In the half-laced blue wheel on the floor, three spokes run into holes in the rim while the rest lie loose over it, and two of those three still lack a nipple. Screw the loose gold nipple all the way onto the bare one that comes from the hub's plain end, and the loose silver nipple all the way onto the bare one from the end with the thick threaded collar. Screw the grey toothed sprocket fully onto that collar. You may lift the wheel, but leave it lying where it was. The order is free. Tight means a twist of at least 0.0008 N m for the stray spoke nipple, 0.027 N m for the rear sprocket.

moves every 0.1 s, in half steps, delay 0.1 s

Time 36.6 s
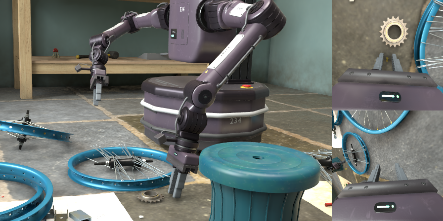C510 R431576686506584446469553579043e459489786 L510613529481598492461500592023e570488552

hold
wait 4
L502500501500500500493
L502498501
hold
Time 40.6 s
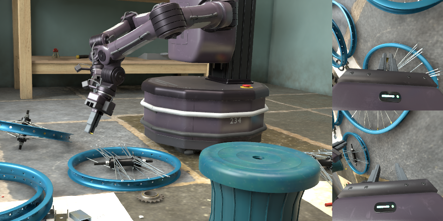C510 R431576686506584446469553579043e459489786 L436588602465589471543543580006e500492569

L450552549487522497500
L460558537489518498500
L479556521493510499500
L493550508497504500500
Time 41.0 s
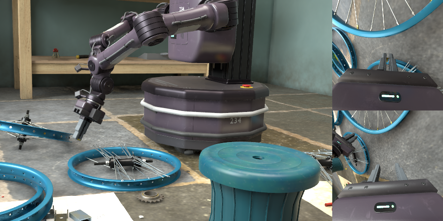C510 R431576686506584446469553579043e459489786 L424598613463587468556549567006e488498585

L501544498
L507538495
L508524494
L509510492
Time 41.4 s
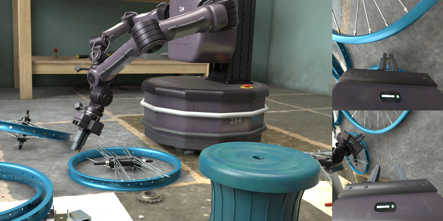C510 R431576686506584446469553579043e459489786 L423609614462587467557550565006e488504589

L505502494
L503502497
L503500497
hold
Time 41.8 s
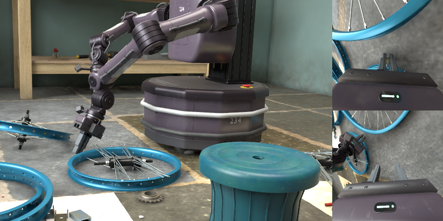C510 R431576686506584446469553579043e459489786 L425610613462586467557550565006e488504588

hold
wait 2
L503500497
L504500495
L504500495
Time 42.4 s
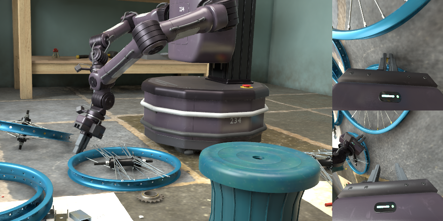C510 R431576686506584446469553579043e459489786 L425611612462587467557550565006e489504587

hold
hold
L500498500
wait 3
L501500498
L503500497
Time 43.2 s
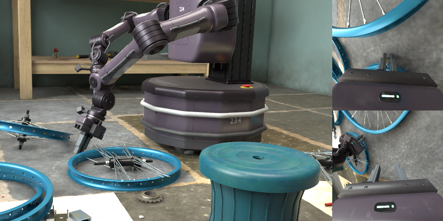C510 R431576686506584446469553579043e459489786 L426611612462587467557550565006e489504587

L504500495
L503498497
L504498498
L505500497
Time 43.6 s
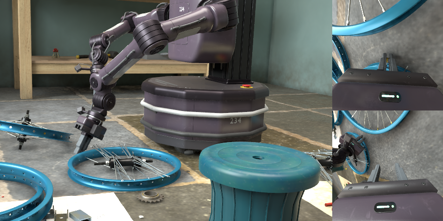C510 R431576686506584446469553579043e459489786 L426611611462587467557550565006e489504586

L504500495
L504500495
L504500495
L504498495
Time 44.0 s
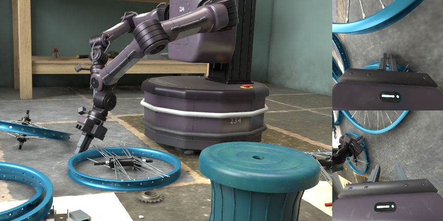C510 R431576686506584446469553579043e459489786 L427611610462586467557550565006e490504585

hold
L501500498
L503500500507500495500
L503500500512502489500
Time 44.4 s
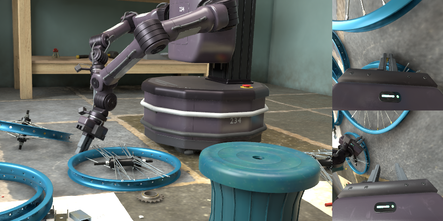C510 R431576686506584446469553579043e459489786 L427611610462586467557550565006e490504584

L501498498515502486500
L501498498517500486500
L500498500519500484500
L502498501518502482500
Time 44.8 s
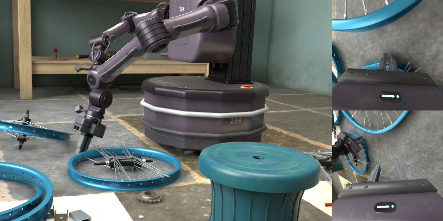C510 R431576686506584446469553579043e459489786 L428611610470593477562537570006e491502582

L502498501520502483500
L500498500520500483500
L501500498521500481500
L503500500520502483500
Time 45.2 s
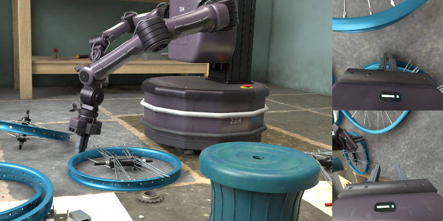C510 R431576686506584446469553579043e459489786 L428611610483598492566517573006e492502581

L503498500516502485500
L501498498513500488500
L500500500511500491500
L502500501507500492500
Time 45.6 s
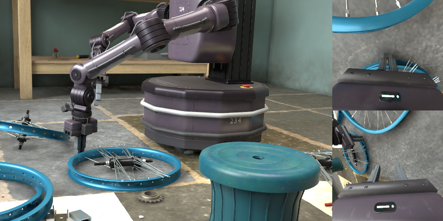C510 R431576686506584446469553579043e459489786 L428611610495600505568500574006e490502583

L502498501504500495500
hold
hold
hold
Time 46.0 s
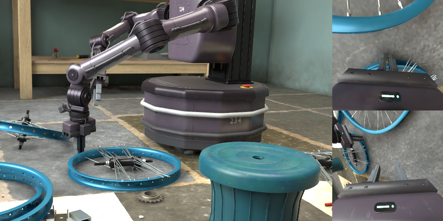C510 R431576686506584446469553579043e459489786 L428611610499600509567494574006e490503585

L499498502
hold
L497498503
hold
hold
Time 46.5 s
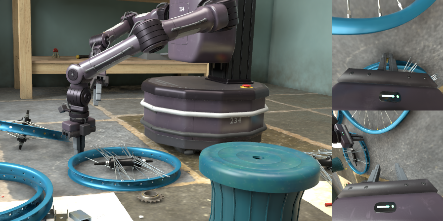C510 R431576686506584446469553579043e459489786 L428611610499600509567494574006e489503585

hold
L500498500500500500507
hold
hold
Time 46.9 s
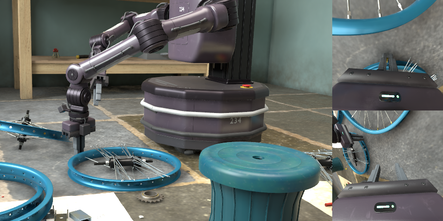C510 R431576686506584446469553579043e459489786 L428611610499600509567494574006e489503585

hold
hold
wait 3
L500496500
L499490502
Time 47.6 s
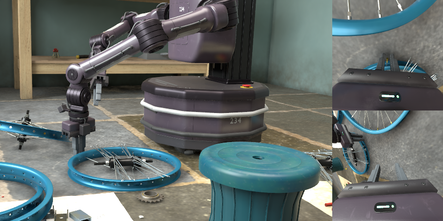C510 R431576686506584446469553579043e459489786 L428611610499600509567494574013e489503586

L496480502
L495468503
L493450502
L494432500
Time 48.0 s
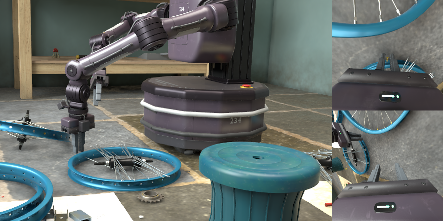C510 R431576686506584446469553579043e459489786 L427607611499600509567494574013e489501585

L498420496
L505420491
L504448495
L501482498
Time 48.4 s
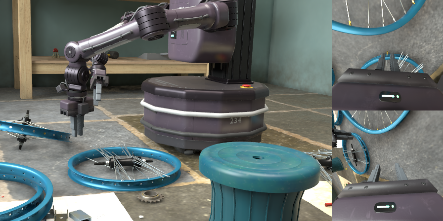C510 R431576686506584446469553579043e459489786 L426590610499600509567495574013e491492579

hold
hold
R500498500500500500496 L524492484499470504540
L549486468499440507540
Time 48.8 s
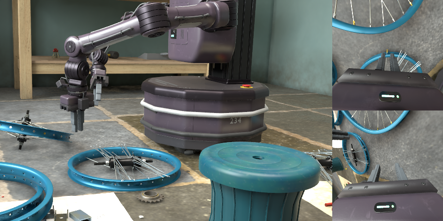C510 R431576686506584446469553579043e459489786 L426588610499600509567494574013e491491579

L557482462499428507540
L555482463499428507540
L557482462499428507540
R504500493 L557482462501428508540e566498457
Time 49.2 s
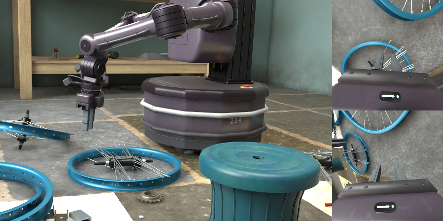C510 R431576686506584446469553579039e459489786 L438585602490599505524498597028e505492565

R516502456500502500500 L555482463502428510532e567498462
R531506418501502498500 L555484463502430510500e568502466
R536506402503502500500 L552486458507430511500e573500470
R536506399503504500500 L549490452508430512500
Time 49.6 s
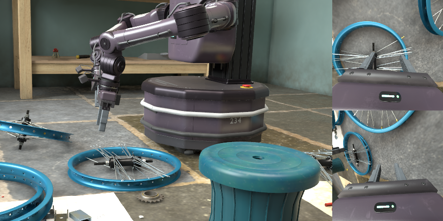C510 R435577677507584446470553579039e453492781 L450581594482598498470497595075e521492556

R536506399501504498500 L544494448508430515500
R536508402501504498500 L541498446510430516500
R536506402503504500500 L538498443513432516500
R536506399503502500500e461526398 L539498442514432517500
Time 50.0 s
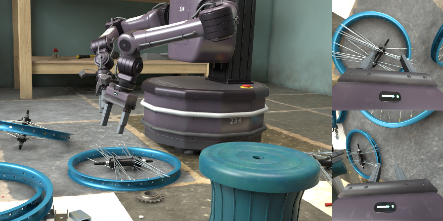C510 R443579655506585448473552581039e441499763 L460579582473596492426485565075e539492550

R536506402501502498500e469520395 L539498442516432519500
R536508402501504498500 L538498443517434520500
R538512403 L538498443517434520500
R540520408500502500500 L538496440517434520500
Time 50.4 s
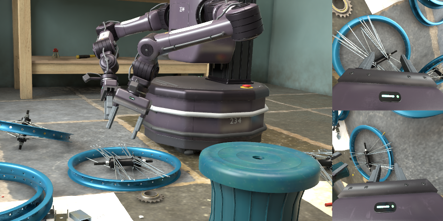C510 R451581632506586449475550583039e434504740 L469579569465593488407468517075e558490550

R543528410 L538496440519436521500
R544534412500500500500 L539496442522436524500
R544538414 L539498442522438524500
R543538416 L538498443523438525500
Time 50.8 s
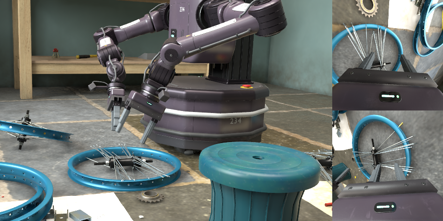C510 R460587612506586450476550583039e436511717 L477579556458589482418454465075e574486553

R539536423e535518416 L539496442525438526500
R533530434 L541496443525438526500
R523518454 L539496442525440526500e541488520
R514510475 L538502443526440528500
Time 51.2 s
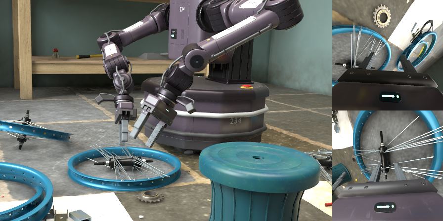C510 R469595595506586450476550583039e444516699 L486579543451584476455452425075e585480558

R505504488 L528518455529442530500
L520542467531444532500
L515556471532446533500
L512558474531448532500
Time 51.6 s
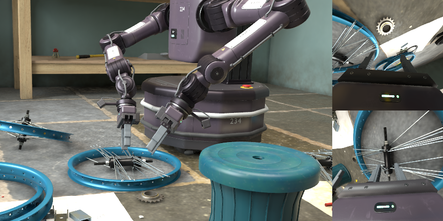C510 R471597591505586450476550583039e446517696 L492584533444578471504467406075e589480560

R500498500 L512552476528452529500
L510542479526458525500
L506530484518470518500
L504518493509482511500
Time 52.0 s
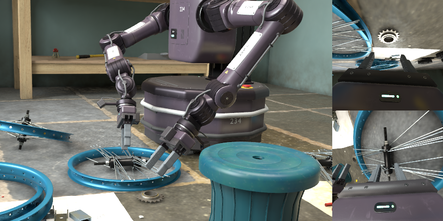C510 R471597591505586450476550583039e446517696 L495596527440572466543494410075e582484556

L503506497503492505500
hold
hold
hold
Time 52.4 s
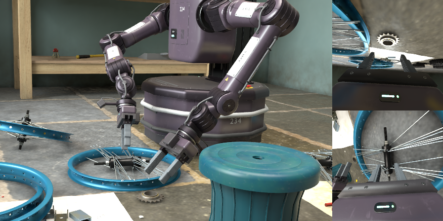C510 R471597591505586450476550583039e446517696 L496598526439570464550500414075e580486555

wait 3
R498498499
hold
R500496500
hold
hold
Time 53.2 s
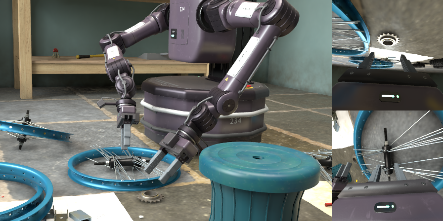C510 R471597591506586450476550583039e446516696 L496598526439570464550500413075e580485555

R502518489 L493514496
R503536479500502500500 L487532494
R504540477 L487538497501498498500
R501532480 L490530497
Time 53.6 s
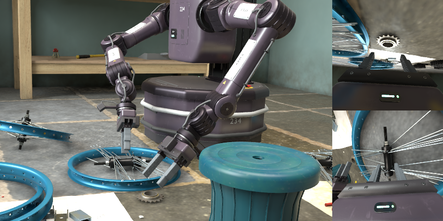C510 R471601588505586450477550583039e448518693 L494602525439570465550500413075e576488554

R503526484 L494522498
R502520489 L497516497
R501516490 L498512499
R501512493 L500510500
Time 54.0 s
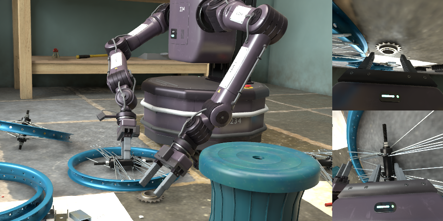C510 R471607585505586450477550584039e453520689 L492608524439571464551500414075e571492553

R501506496 L500506500
hold
hold
hold
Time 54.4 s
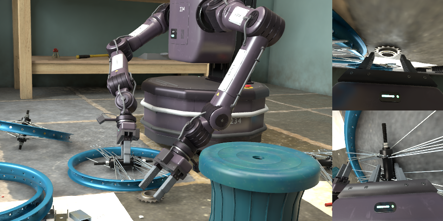C510 R471609584505586450477550583039e454521687 L492610524439571464551500414075e570493552

R500498500500502500462 L500498500500500500460
L502500501500500500460
L502500501500500500460
L500498500
hold
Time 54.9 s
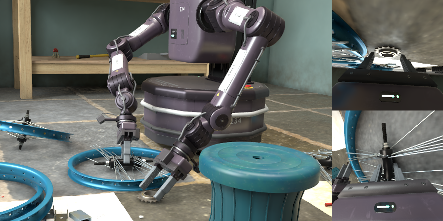C510 R471609584505586450478550584027e455521687 L493610524439571464551500414075e570493552

L500496500499500502460
L500498500499500502490
L500498500500500500490
L500498500500500500490
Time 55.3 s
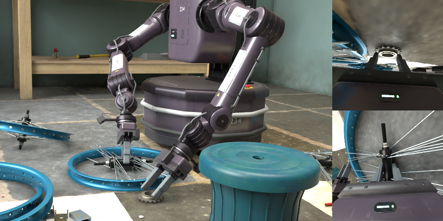C510 R471609584505586450478550584026e455521687 L493610524439571464551500414053e570493552

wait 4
L500462500
L500428500
L498412499
L499416502498502499500
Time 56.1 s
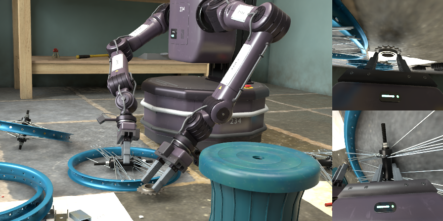C510 R471609583505586450478550584026e455521687 L493603524439571464551500414053e575489554

L501426508494510498500
L503440518490520497500
L504456532482534493500e534484519
L505470546474544491500e530488518
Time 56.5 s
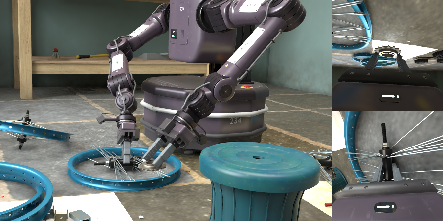C510 R471609583505586450478550584026e455521687 L493587526438571466544496410053e586481558

L508482555469552490500e524490515
L509486557468556488500e516484512
L507488559465558488500e511488509
L510488559464558490500
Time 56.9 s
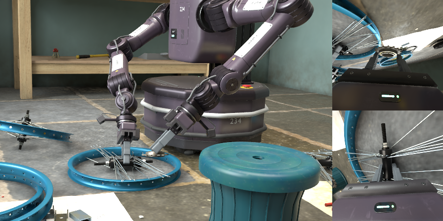C510 R471609583505586450478550584026e455521687 L494582538433570476506473404053e592478562

L510486559464558493500
L509486557466556494500
L509488557464556496500
L509488560463558497500
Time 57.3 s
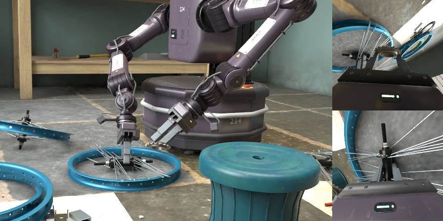C510 R471609583505586450478550584026e455521687 L497580551429569487465449421053e595474564

R499494502 L509490560462558499500
R500490500 L510494556462556502500
R500484500499496502500 L508506555462556504500
R501482498499494502500 L508518555462556507500
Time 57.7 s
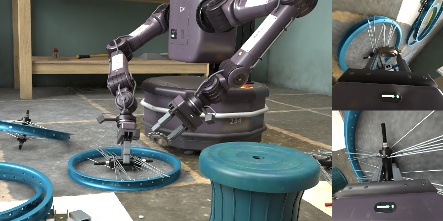C510 R471609584505586450478550584026e454521687 L499579564427568499437432461053e595471565

R501484498500494500500 L510524553462554510500
R501482498498492499500 L510524550461554511500
R501480498498490499500 L508526552459554515500
R498482499500492500500 L508526552460552516500
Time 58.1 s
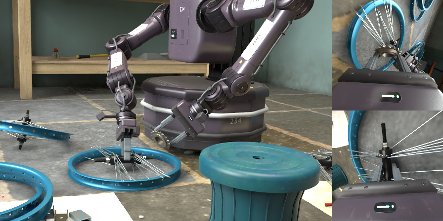C510 R472606583507586450473550582026e453520688 L501584576425565512436424510053e591473562

R501486498501492498500 L508526552460550516500
R501488498501494498500 L509526548463546516500
R501492498500496500500 L505526544470540514500
R500494500 L500528537477530509500
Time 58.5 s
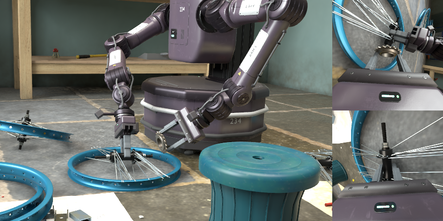C510 R472604583510586450468550580026e452518687 L502590587424560522458427553053e585479558

L495530530485520505500
L490530523492510503500
L490530518
L491526513499500502500
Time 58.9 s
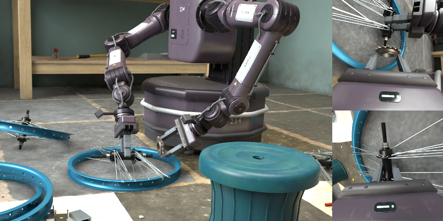C510 R472603583511586450468551580026e452518687 L501597594425560528472433568053e580487555

L494516510
L496508505
hold
L500500500
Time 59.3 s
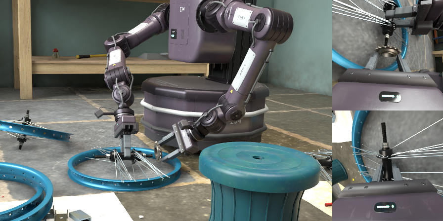C510 R472603583511586450468551580026e452518687 L500602596424559528472433568053e576492554

hold
hold
hold
L495500496499502502500
L491504492498504506500
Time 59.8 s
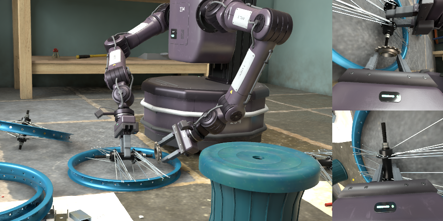C510 R472603583510586450468551580026e452518687 L500602596424559528472433569053e576492554

L489506491498504506500
R500496500503500500500 L488504492499504504500
L484502491499502504500
L479500490e483508496
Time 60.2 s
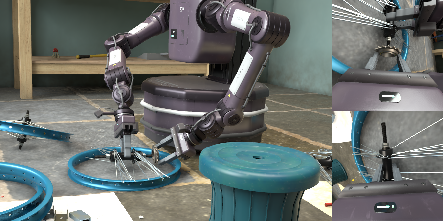C510 R472604583510586451468550580026e452518687 L497604594423557529477433570053e574494554

L474498491499500502500
L472496489
L477496490
L478496492
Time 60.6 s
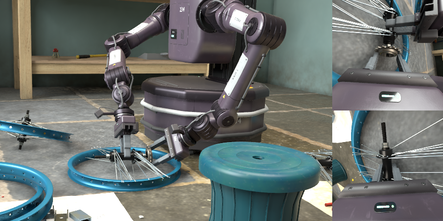C510 R472604583510586451468550580026e452518687 L492604592423557529477433570053e571496553

L484496494
L491496498
hold
L500498500
